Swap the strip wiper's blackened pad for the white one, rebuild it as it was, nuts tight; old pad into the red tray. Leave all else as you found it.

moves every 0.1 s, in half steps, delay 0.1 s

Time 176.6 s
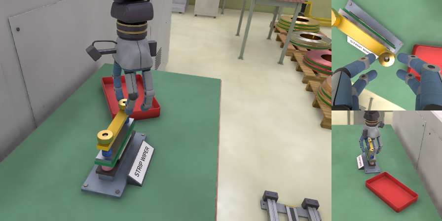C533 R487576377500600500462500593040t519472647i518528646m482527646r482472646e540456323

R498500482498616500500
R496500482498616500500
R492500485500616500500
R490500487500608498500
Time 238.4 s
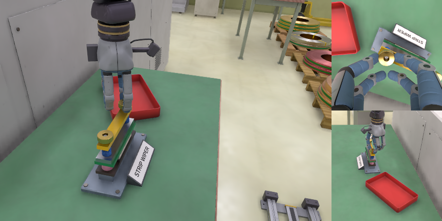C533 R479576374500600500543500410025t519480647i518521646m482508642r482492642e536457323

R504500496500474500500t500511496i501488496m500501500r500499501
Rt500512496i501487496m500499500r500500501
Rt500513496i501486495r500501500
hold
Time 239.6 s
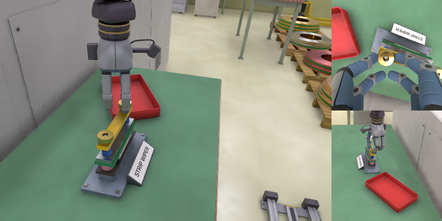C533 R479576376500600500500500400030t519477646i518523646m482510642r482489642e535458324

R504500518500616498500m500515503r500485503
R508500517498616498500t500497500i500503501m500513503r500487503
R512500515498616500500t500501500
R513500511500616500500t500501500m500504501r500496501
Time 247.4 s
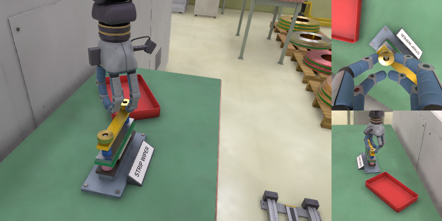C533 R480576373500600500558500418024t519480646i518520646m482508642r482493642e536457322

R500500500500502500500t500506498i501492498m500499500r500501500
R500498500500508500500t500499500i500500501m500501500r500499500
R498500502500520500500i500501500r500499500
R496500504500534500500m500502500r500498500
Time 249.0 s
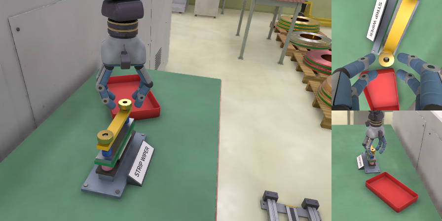C533 R483576380500600500400500498040t519472646i518528646m482527646r482473646e537458326

R516500496500610498500
R515500494500610500500
R513500490500612500500
R513500488498612500500
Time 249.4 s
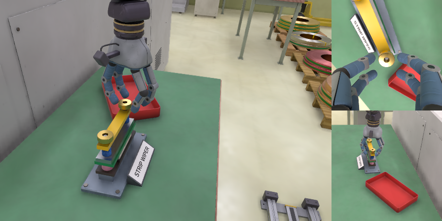C533 R486576379500600500427500569040t519472646i518528646m482527646r482472646e539456325

R509500489498588500500
R505500493500546500500
hold
hold
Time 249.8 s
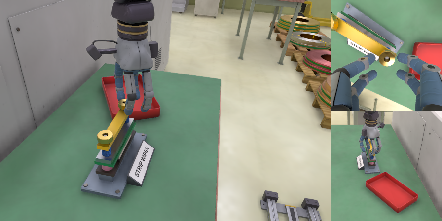C533 R488576378500600500460500592040t519472646i518528646m482527646r482472646e540456324

hold
Rt500503500i500497500m500497500r500503500
Rt500506500i500493500m500496500r500507500
Rt500509500i500495500r500505500
Rt500504500i500495500m500496500r500505500
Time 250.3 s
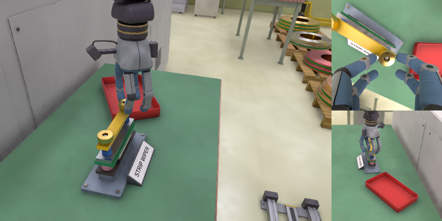C533 R487576378500600500459500591030t519477646i518523646m482524646r482477646e540456324

Rt500504500i500495500m500496500r500505500
Rt500499500i500500501
Ri500501500m500496500
Rt500504499i500494498m500496499r500504499
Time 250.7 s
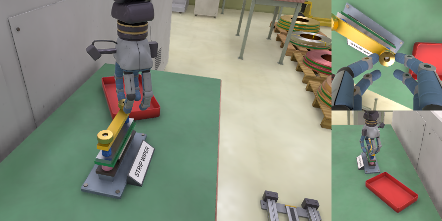C533 R487576378500600500459500591029t519478647i518523647m482520646r482481646e540456324

Rt500509497i500487495m500491497r500510496
Rt500513496i500481494m500486495r500515494
R498500500500496500500i500482494
R498500502500486500500t500512496i500482494m500492497
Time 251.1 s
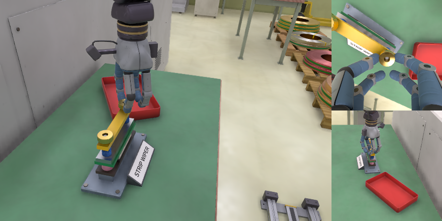C533 R487576378500600500459500591024t519480646i518521646m482508642r482494642e540456324

R498500504500470500500r500503499
R497500506500450500500
R491500509500426500500
R489498509500404500500
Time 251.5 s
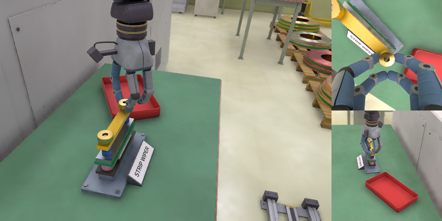C533 R486576379500600500431500573024t519481646i518521646m482508642r482494642e539456325

R485498510500390500500t499511497i500484495m500499500r500501500
R485498508502386502500t499510497i500485495
R485500506502386502500t498509497i500486496m500500501r500500501
R484500504502386500500t499509497i500490497m500502501r500498501
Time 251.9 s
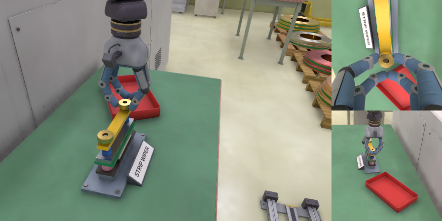C533 R484576380500600500401500514023t520480647i518519646m482508642r482494642e538457325

R484500500502384500500t499507497i501492497m500504501r500496501
R483500496502384502500t499506498i501493498m500505501r500495502
R485500492500384502500t499505498i501494498m500505501r500494502
R485498490502384500500t499507498i501492498m500501501r500499501
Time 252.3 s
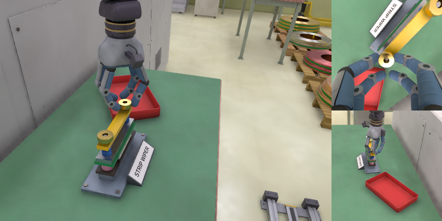C533 R481576379500600500421500439025t519479647i518520646m482512644r482490644e536458325

R490500485502384500500t499510497i501488496m500497499r500503499
R492498485502386502500t499512496i501485495m500493498r500507497
R496500482500386500500t499513496i501484495m500492497r500507497
R500500482500386500500t499510496i501487496m500497499r500502499
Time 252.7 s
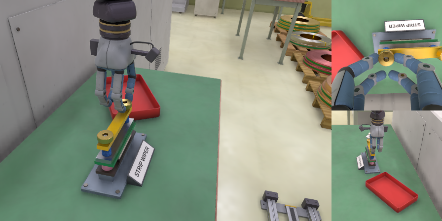C533 R479576376500600500499500400024t519480647i518520646m482508643r482493642e535458324

R500500484500396500500i501488496m500501500
R505500487500416500500t499506498i501494498m500506502r500494502
R503500492500444500500i501493498
R501500494500474500500t500508497i501491497m500503501r500497501
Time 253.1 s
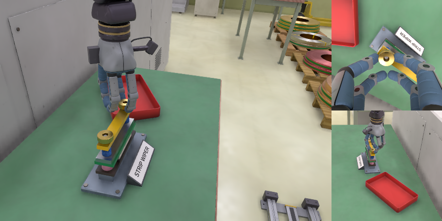C533 R479576373500600500555500417025t518479647i518520647m482512644r482490643e536457322

R502500498t500507498i501493498m500502501r500498501
Ri501493498m500501500
Rt500509497i501491497m500499499r500502499
R500500500500504500500t500505499i501495499m500499500r500501500
R500500500500508500500t500501500i500500501
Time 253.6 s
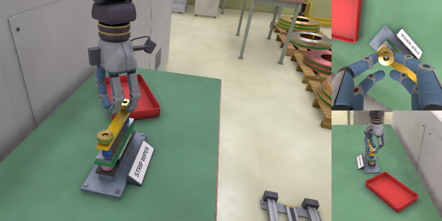C533 R480576373500600500558500418025t519479647i518520646m482513644r482489644e536457322

R498500502500520500500t500499500i500501500m500501500r500499500
R496500504500534500500m500502500r500498500
R497500508500560500500t500499499i500501499r500497500
R498500514500588500500i500501499m500503500
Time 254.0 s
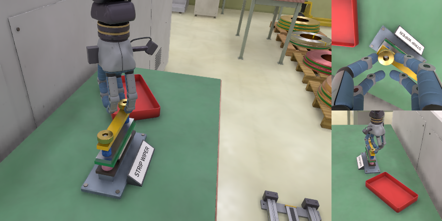C533 R479576374500600500542500409028t519477647i518521647m482513644r482488644e536457323

R500500516500608500500t500496500i500505500m500506501r500494501
R500500518498614500500t500493500i500507500m500511502r500488502
R504500518498616500500t500495500m500511502r500488502
R508502517498616500500t500498500i500503500m500509501r500490501
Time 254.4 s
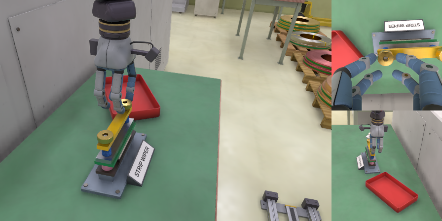C533 R479576378500600500460500408040t519471647i518527646m482522646r482478646e535458325

R512500513500616500500m500505501r500494501
R513500511500616500500
R515500508500616498500
R517500506498616498500m500501500
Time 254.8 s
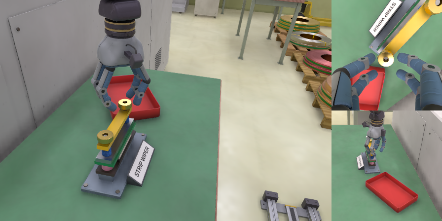C533 R482576380500600500406500466040t519472647i518528646m482527647r482473646e536458326

R516500502498616500500
R518500498500616500500
R517502494500616500500
R515500492500616500500
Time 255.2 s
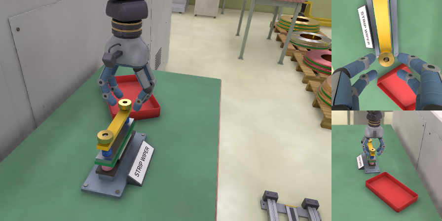C533 R485576380500600500411500545040t519472647i518528646m482528646r482473647e538457325

R513500488498616500500
R511500487498616500500
R508500483498616500500
R504500481500616500500
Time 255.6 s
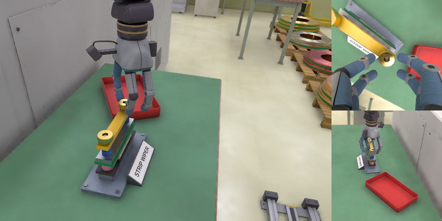C533 R488576377500600500471500596040t519472647i518528646m482528646r482473647e540456323

R500500482500616498500
R496500484498616498500
R492500485498616500500
R490500485500616500500
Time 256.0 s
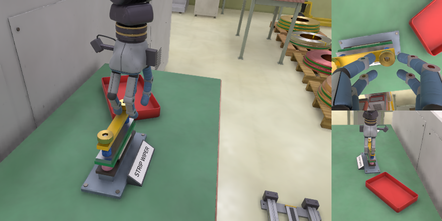C533 R487576374500600500541500591040t519472647i518528646m482528646r482473647e540455322

R488500487500616500500
R485500490500616500500
R483500494498616500500
R483502496498616500500
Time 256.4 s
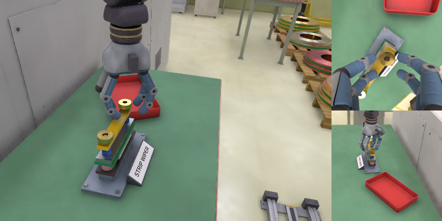C533 R485576372500600500594500533040t519472647i518528646m482528646r482473647e539455321

R484500500498616500500
R482500504500616500500
R487500506500592500500
R492500503500548500500
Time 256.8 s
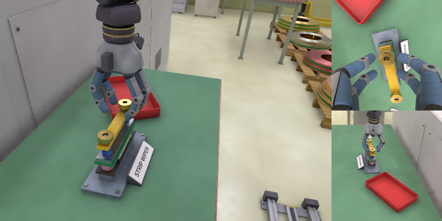C533 R481576372500600500587500450040t519472647i518528646m482528646r482473647e537456321

hold
hold
hold
Rt500504500i500497500m500497500r500503500
Rt500507500i500494500m500493500r500505500
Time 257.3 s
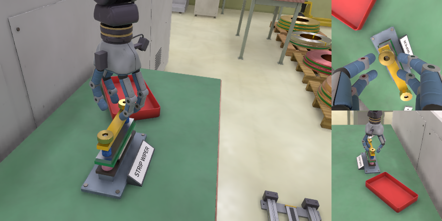C533 R481576372500600500583501445039t519472647i518528646m482528646r482473647e537456321

Rt500505500m500495500
Rt500505500i500496500m500495500r500505500
Rt500505500i500496500m500495500r500505500
Ri500496500
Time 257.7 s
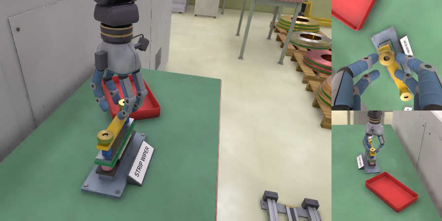C533 R481576372500600500583501445028t519479647i518522646m482521646r482479647e537456321

Rt500503499i500495499m500496499r500504499
Rt500507497i500488496m500491496r500509496
Rt500511495i500483493m500486494r500514494
Ri500484494
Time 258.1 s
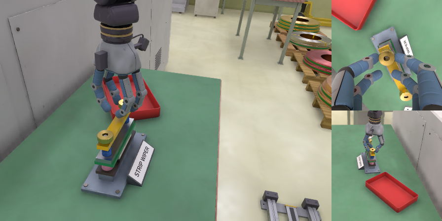C533 R481576372500600500584501445025t519480647i518521646m482515644r482485644e537456321

R502500500500496500500t500512495i500483494m500492497r500509497
R502500498500486500500t500512496m500496499r500504499
R506500497500470500500
R508500497500450500500
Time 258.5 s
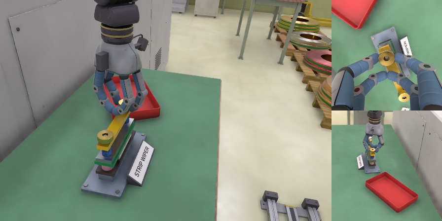C533 R481576372500600500589500454024t519480646i518520646m482507642r482493642e537456321

R512500497500426500500
R514500498502402500500
R516498500502388500500
R516500502500382500500
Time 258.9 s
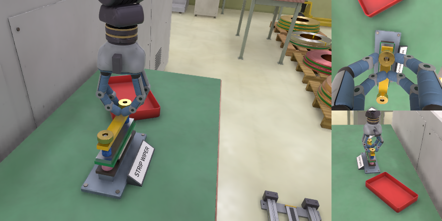C533 R484576372500600500600500504024t520480646i518520646m482507642r482493642e538455321

R517500506500380500500t499511496i500484495m500498500r500502500
R514500513502380500500
R512498515502382500500t499510497i501485495m500499500r500501500
R508500515500382500500t499509497i501486495m500501500r500499500
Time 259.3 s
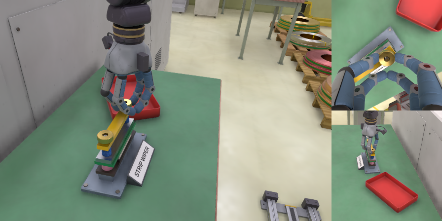C533 R487576373500600500565500576024t520481646i518521646m482507642r482493642e540455321

R508500515500380500500i501487496
R504500518500380502500t499508498i501489497m500503501r500498501
R500500516500380500500t499507498i501489497r500497501
R498500516502380500500i501490497m500503501
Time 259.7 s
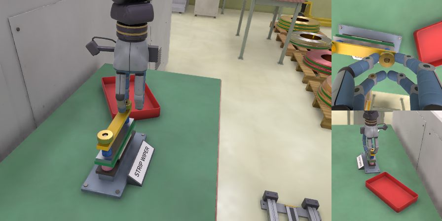C533 R488576377500600500478500597024t519480647i518521647m482509643r482491643e540456323

R492500515502380500500t499506498i501491497m500503501r500496501
R490500515502382500500i501491497
R487500512500382500500t499505498i501492498m500503501
R483500508500382500500t499504498i501494498m500503501r500497501
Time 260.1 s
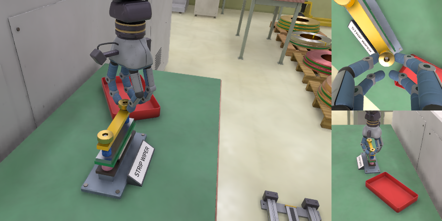C533 R485576379500600500413500550025t519480647i518521646m482512644r482488644e538457325

R483500506502380500500t500507498i501491497m500500501r500501500
R482500500502380500500t500506499i501493498m500501501r500499501
R482498498502382502500t500507498i501492498m500499500r500501500
R481500494500382502500t499508497i501490497m500497498r500502499
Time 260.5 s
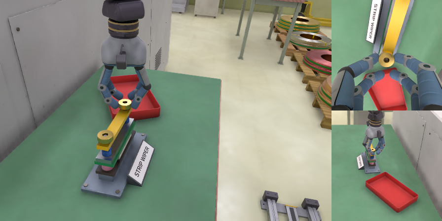C533 R482576380500600500405500469025t519480647i518521646m482513645r482487645e536458326

R485500490500382500500t499506498i501493498m500501500r500499500
R485500490502382500500i501494498m500501500r500499500
R488500485502382500500i501495498r500498501
R490498483500380502500t500507498i501493498m500499500r500501500
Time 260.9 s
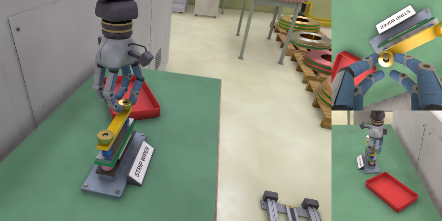C533 R479576378500600500458500409025t519479647i518520646m482513644r482487644e535458325

R496500480500380500500t500509497i501491497m500497499r500503499
R502500482500382500500t500508498i501492498m500499500r500501500
R502500484502394500500t499509497i501491497m500498499r500502499
R505500487500416502500t499509497i501490497m500498499r500502499
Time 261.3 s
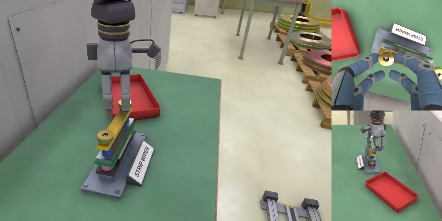C533 R479576374500600500536500407025t519479647i518520646m482511644r482488644e536457323

R503500490500444502500i501489497
R502500496500474500500t499508497i501491497m500501500r500499500
Rt500507498i501494498m500503501r500497501
Rt500508497i501493498m500502501r500498501
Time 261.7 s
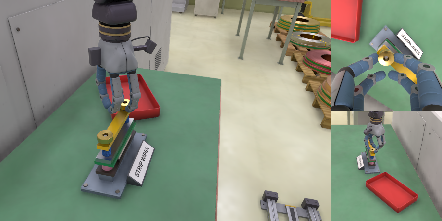C533 R480576373500600500558500419025t519480647i518520646m482511643r482489643e536457322

Rt500509497i501490497m500499500r500501500
R500500500500504500500t500505499i500495499
R500500500500508500500t499500500i500499500m500499499r500501499
R498500502500520500500t500499500i500501500m500501500r500499500
R498500504500534500500m500502500r500498500
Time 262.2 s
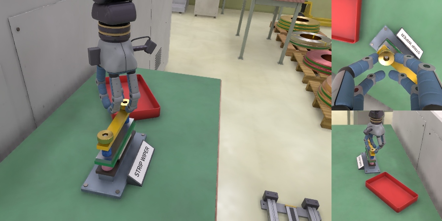C533 R479576373500600500555500416026t519478647i518521646m482510643r482489643e536457322

R497500508500558500500t500499499i500501499
R497500512498586500500t500499500i500501500m500503500r500497500
R498500516498606500500t500496500i500505500m500506501r500494501
R500500518498612500500t500493500i500507501m500512502r500488502
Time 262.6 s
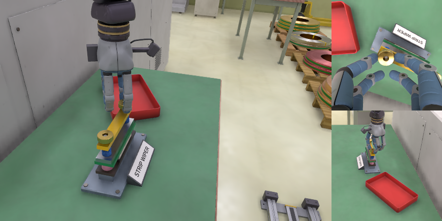C533 R479576375500600500510500401029t519477647i518522646m482513644r482487643e535458324

R504500516500612500500t500495499i500506500m500512502r500488502
R508500515500612498500t500498500i500503500m500510502r500490502
R512500513498612498500m500506501
R514502513498612500500r500497501
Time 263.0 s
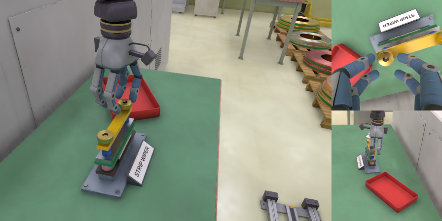C533 R480576379500600500437500422041t519471647i518528646m482525646r482475646e535458325

R515500508500612500500
R515500506500612500500
R516500502500612500500r500499500
R518500500498612500500
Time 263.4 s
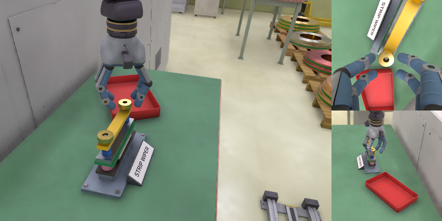C533 R483576380500600500401500490040t519472647i518528646m482527646r482473646e537458326

R516500496498612500500
R515500494498612500500
R513500488500612498500
R511500487500612498500
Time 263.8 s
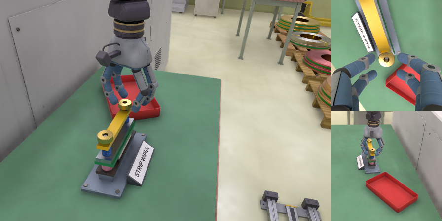C533 R486576379500600500422500563040t519472647i518528646m482527646r482472646e539456325

R507500489500588500500
R505500495500548500500
hold
hold
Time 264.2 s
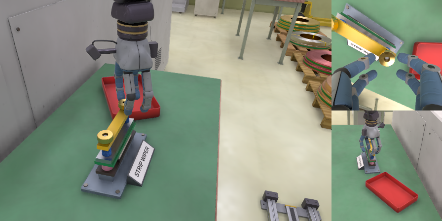C533 R488576377500600500462500593040t519472647i518528646m482527646r482472646e540456324

hold
Rt500504499i500497500m500498500r500503500
Rt500506499i500493500m500494500r500507500
Ri500490500m500496500r500505500
Rt500504500i500495500m500496500r500505500
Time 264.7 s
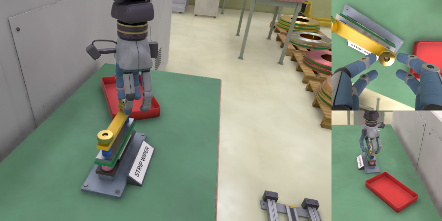C533 R488576378500600500463500593032t519476646i518524646m482524646r482476646e540456324

Rt500504500i500499500m500496500r500505500
Ri500501500
Rt500499500m500496500
Rt500503499i500492498m500496499r500504498
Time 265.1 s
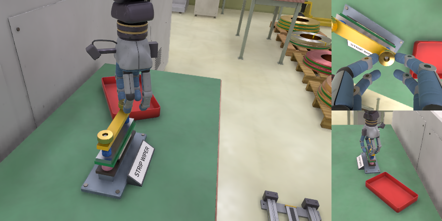C533 R488576377500600500463500593028t519479646i518523647m482520646r482481646e540456324

Rt500507497i500485495m500491496r500510496
Rt500512496i500481493m500487494r500514494
R500500500500494500500i500483494m500489496
R498500500500486500500t500512496i500482494
